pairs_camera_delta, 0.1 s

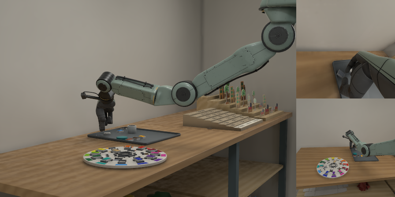R -208 149 1924, 1 100 9, -12 -9 99, 8, tips 22 37 128, 24 76 131, 8 52 89, -13 48 80. Base. Camera 364, 0 -100 -10

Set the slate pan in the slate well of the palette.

position x=-8 y=+3 z=+12 rotation rx=+0.5 ry=+2.0 rz=+0.3 grip=+1 thumb thumb_x=+0 thumb_y=+0 thumb_z=+0 index index_x=+0 index_y=+0 index_z=+0 middle middle_x=+0 middle_y=+0 middle_z=+0 ring ring_x=+0 ring_y=+0 ring_z=+0 | base forward=+0 left=+0 turn_left=+0.0
